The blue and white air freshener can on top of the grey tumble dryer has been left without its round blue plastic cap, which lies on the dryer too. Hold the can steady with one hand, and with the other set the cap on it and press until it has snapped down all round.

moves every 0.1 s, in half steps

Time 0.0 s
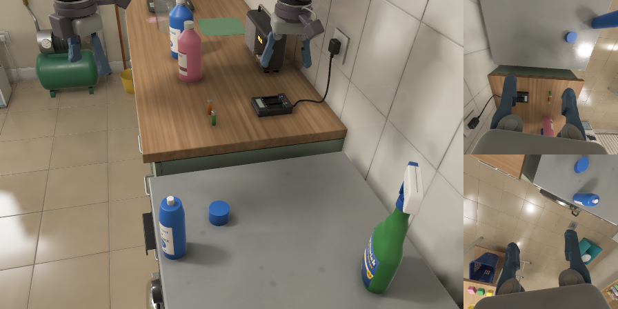C540 R436595415503600500580498440072e393500438 L530598431499600499400499493072e481528448

hold
R500504500 L500502500
R500512500e500512500 L500510500e500512500
R500524500e500524500 L500524500e500524500
R500536500e499538502 L500538500e500538500
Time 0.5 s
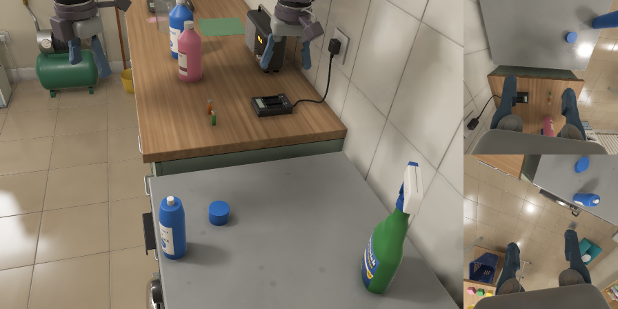C540 R436596415503600500580498440072e393502438 L530599431499600499400499493072e481529448

R500550500e500548500 L500550500e500550500
R500562500e503558497 L500562500e501558498
R500568500e504562495 L500568500e501562498
R500564500e503560497 L500564500e500560500
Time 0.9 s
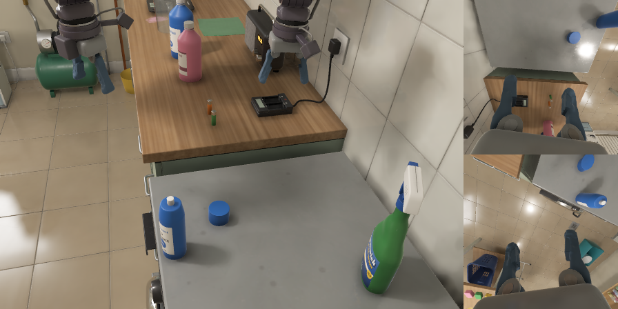C540 R436605415503600500580498440072e393511438 L530609431499600499400499493072e482538448

R500558500e501558498 L500560500e500558500
R500556500e500556500 L500556500e500556500
R500556500e500556500 L500558500e500556500
R500554500e500556500 L500554500e500556500
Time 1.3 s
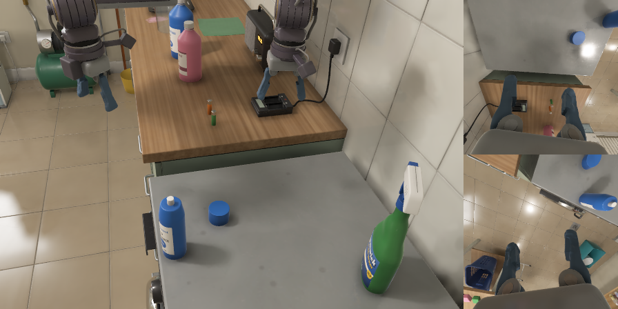C540 R436614415503600500580498440072e393520438 L530617431499600499400499493072e482547448

R500556500e500556500 L500556500e500556500
R500556500e500556500 L500556500e500556500
R500554500e499554502 L500554500e500554500
R500554500e499554502 L500554500e500554500
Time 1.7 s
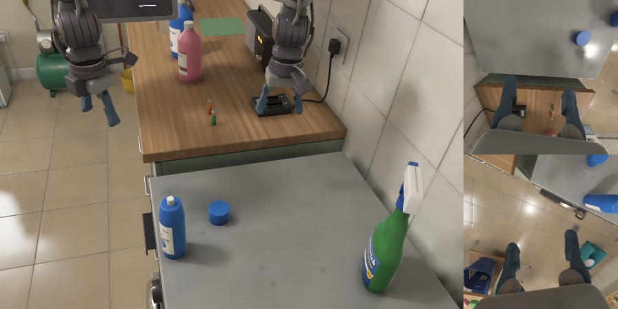C540 R436623415503600500580498440072e393529438 L530626431499600499400499493072e482556448

R500554500e499554502 L500554500e500554500
R500556500e500556500 L500556500e500556500
R500556500e500556500 L500556500e500558500
R500556500e500556500 L500554500e500556500
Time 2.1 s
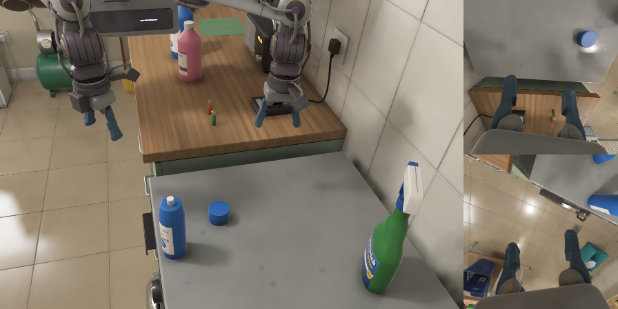C540 R436633415503600500580498440072e393538438 L530636431499600499400499493072e482565448

R500556500e500556500 L500556500e500556500
R500554500e500556500 L500554500e500554500
R500548500e497552503 L500550500e500552500
R500538500e495544506 L500538500e499546502
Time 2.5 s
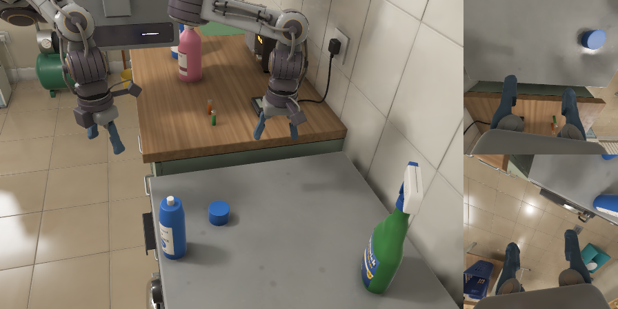C540 R436642415503600500580498440072e393547438 L530645431499600499400499493072e482574448

R500526500e496530505 L500526500
L500512500
R500506500
hold
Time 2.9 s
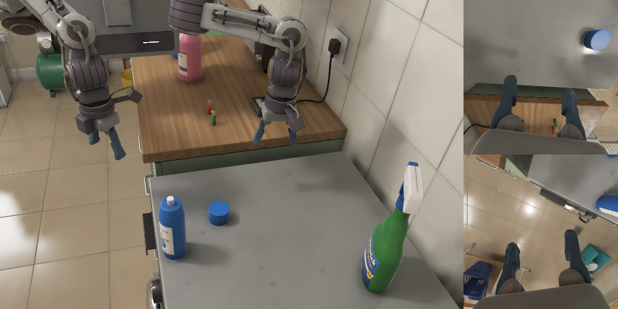C540 R436645416503600500580498440072e393550438 L530648431499600499400499493072e481578448

hold
R504504498499506494500 L499506492497500500500
R509508495500512487500 L500510482493498499500e499496502
R515514491499520479500 L500516472490498497500e500490503
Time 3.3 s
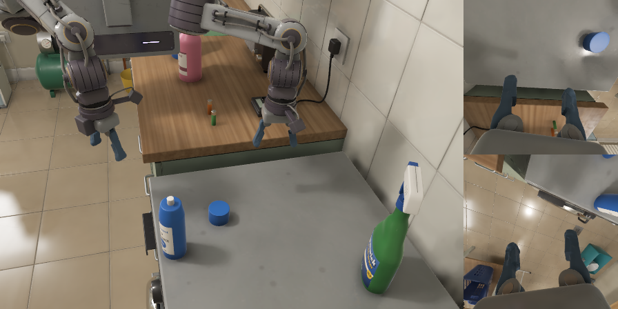C540 R437645415507600500577495437072e392551438 L530649430499600497400499493072e482578448

R519518490500526472500 L500520462485496496500e499486504
R521518487499532466500 L498524452481496495500e497488503
R524520486501534464500 L497528443477496494500e497490503
R524520486499534463500 L495530439475496493500e499494502
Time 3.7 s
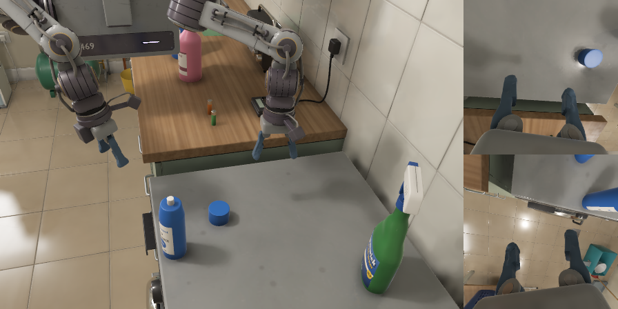C540 R441648413524597497564482425072e386554433 L530653422502599487400501491072e482576449

R525520485499534463500 L497530438474494494500
R525520485499534463500 L494528438474494494500
R524520483499536463500 L493526440474494494500
R524520483499536463500 L490524440474494494500
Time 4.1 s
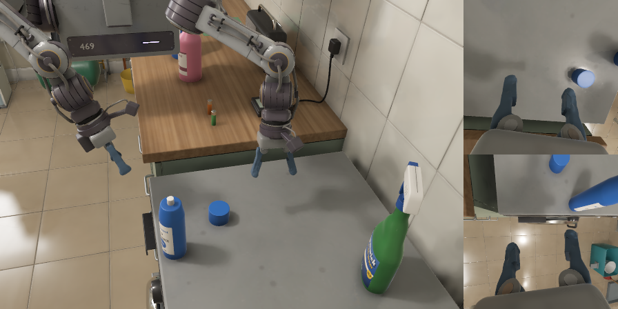C540 R444651411540591491546472416072e380560428 L529657413505597475401502488072e481577449

R523520485499536463500 L489522444473492496500
R521520484499534463500 L486520445473492496500e488510498
R521518484499534463500 L486518447474492497500e490504500
R522518482499534463500 L484518450474492497500e492500501
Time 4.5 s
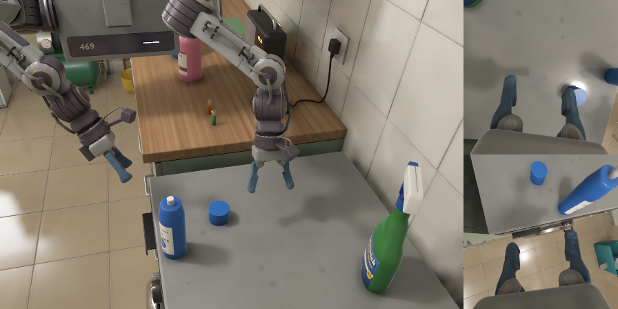C540 R448655408555582482523465409072e375567425 L527660404508592462401502484072e480579448

R522518482499536463500 L481518454474490497500e492498501
R522520482499536463500 L479518459474490497500e490494502
R521520484499536463500 L477516465474488497500e490492502
R520520482499536463500 L474516471474488497500e493492502
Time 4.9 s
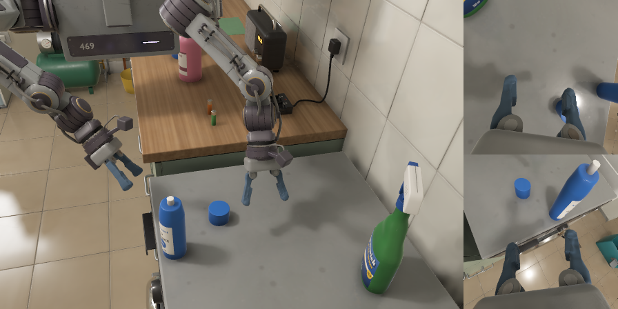C540 R452658405565570470497462407072e372576421 L524663397512586450402500478072e479578448

R520518482499534463500 L471516476476488498500e490494502
R520518482499534463500 L467520483476488498500e492492504
R520518482499536463500 L464520491477486497500e490494502
R520518482499536463500 L458522504480486496500e489490504
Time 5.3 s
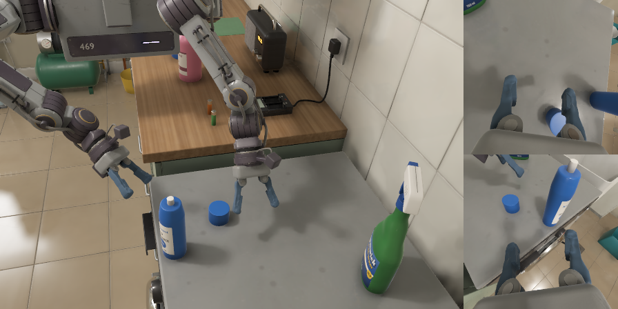C540 R456661402571554455469466411072e372587419 L519666394517577439405498470072e477577449

R520520482499536463500 L451524519480488496500e489490504
R520520482498536462500 L445522530483490496500e488488505
R518520484496536463500 L443520538487494494500e488490505
R518518484496534463500 L440516544491498495500e488488505
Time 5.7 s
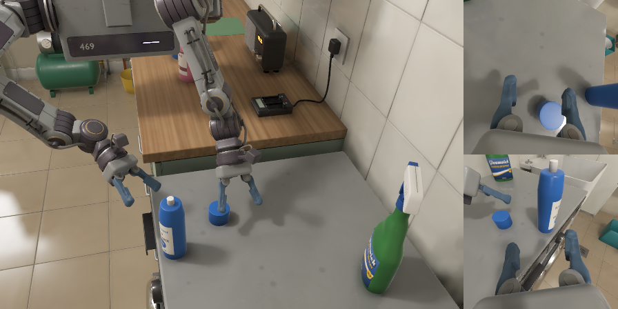C540 R459664399570539440446474420072e375600419 L510670399522571433406497465072e475575450

R518518484499534463500 L444510547494502495500e488488505
R518518484499534463500 L445508548495504496500e491488505
R518520484499536463500 L448504548497506495500e496490505
R517518486498534465500 L450504545498506496500e503492503
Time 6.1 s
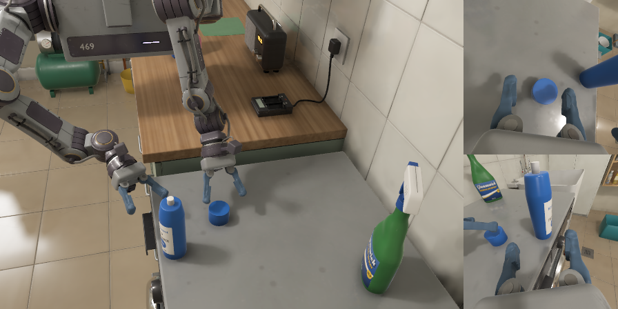C540 R461667396564526427428486432072e382612421 L501671407523568431406498467072e474573451

R517516486497532466500 L456502539498508496500e510494500
R515514489498528470500 L465502531e514496499
R512512492497524475500 L474502523500504497500e514498499
R509508495498516483500
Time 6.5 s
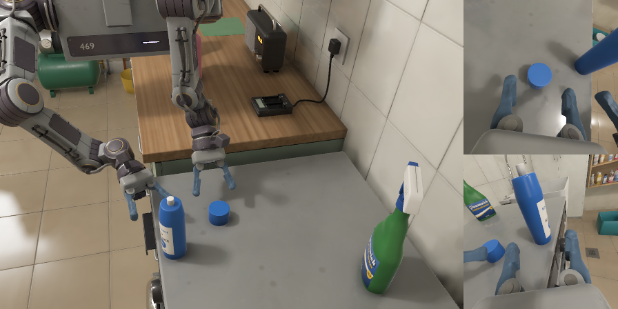C540 R463669394555516418417498444072e389622426 L496671412522568430405500470072e475572451

L492502506500502500500
hold
L499500502
hold
hold
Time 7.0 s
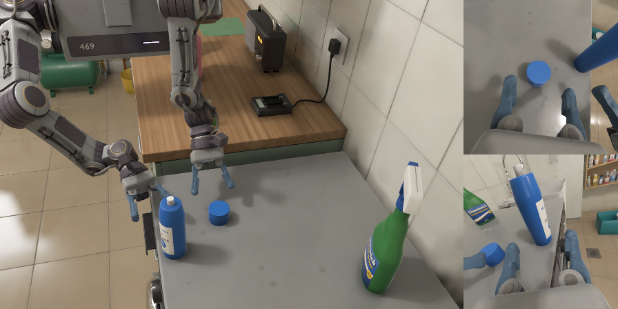C540 R464670394554514417416500446072e391624427 L495671412521568429404500471072e476572451

R513500487 L504508493e517508496
R527502473 L510518485e536518491
R541504456 L516530474e551528488
R548506444 L519538467e557536487
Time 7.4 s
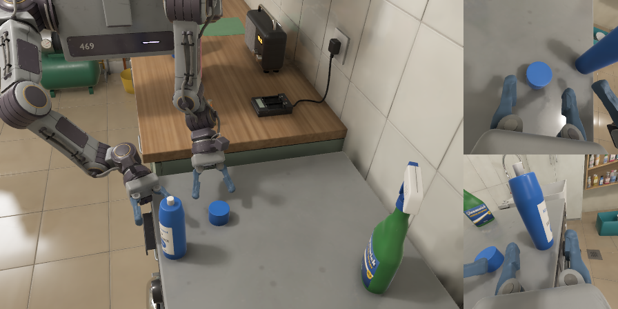C540 R466670392554513417416500446072e392625428 L496673411521568429404500471072e480574449

R548508438 L519540461e546540488
R545510436 L517540460
R540510442 L514536465
R532510451 L508528471
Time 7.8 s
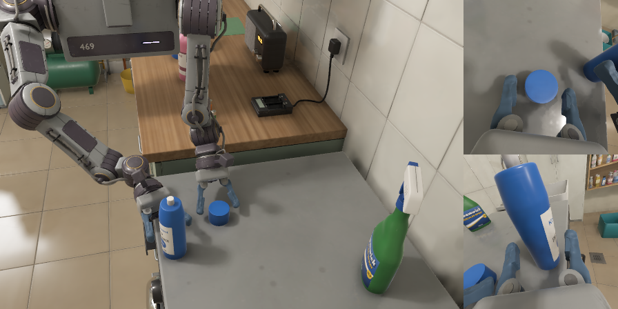C540 R475671380554513417416500446072e397628431 L499680404521568430404500471072e486581448

R521508468 L505518481
hold
hold
R501502498502500501470 L500502500500500500467
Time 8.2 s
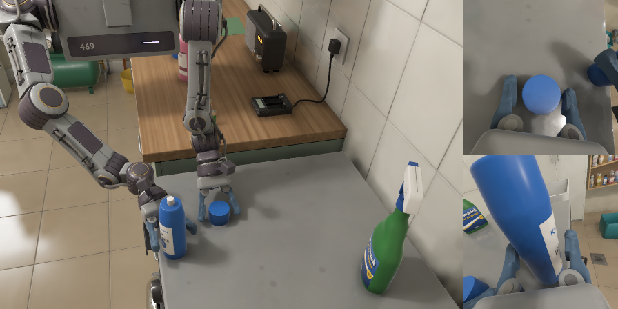C540 R477672376554514417416500446072e399629433 L500682402521568430404500471072e486583447

R500500500 L500500500
R500500500500500500500
hold
L500500500
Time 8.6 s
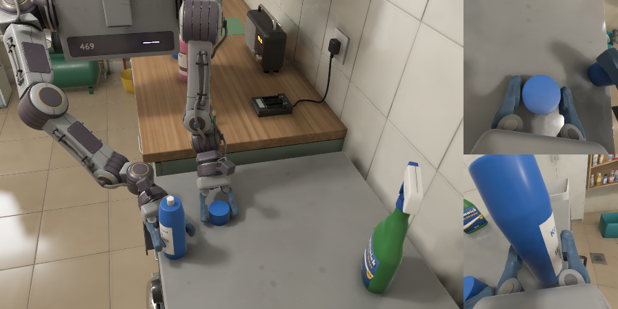C540 R477672376554514417416500446057e399629433 L500682402521568430404500471055e486583447

hold
hold
hold
hold
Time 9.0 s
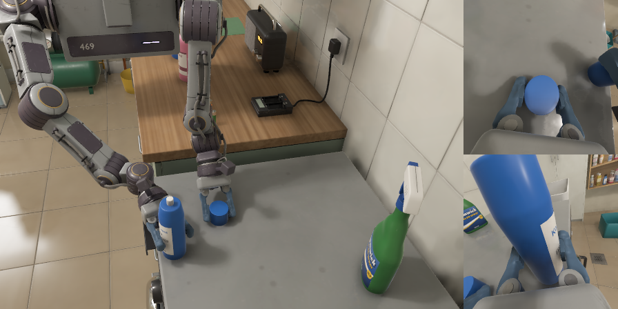C540 R477672376554514417416500446052e399629433 L500682402521568430404500471043e486583447

L500500500500500500492
hold
hold
L500500500500500500504
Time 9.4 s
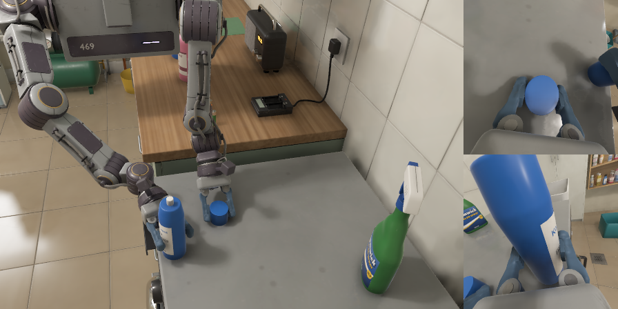C540 R477672376554514417416500446052e399629433 L500682402521568430404500471042e486583447

hold
hold
hold
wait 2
L497478500500502500500
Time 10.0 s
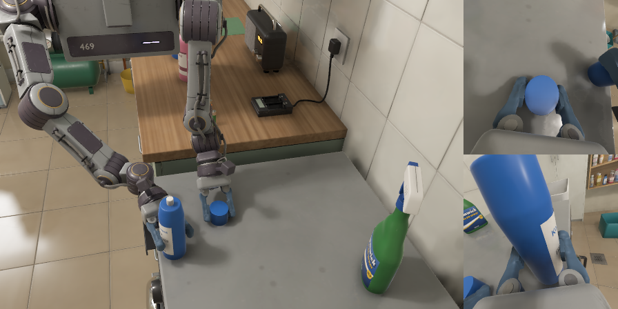C540 R477672376554514417416500446052e399629433 L500682402521568430404500471041e486583447

L496452499500504500500
L490418497500508500500e494422521
L484394495500512500500e492402532
L472380490500516500500e487390544
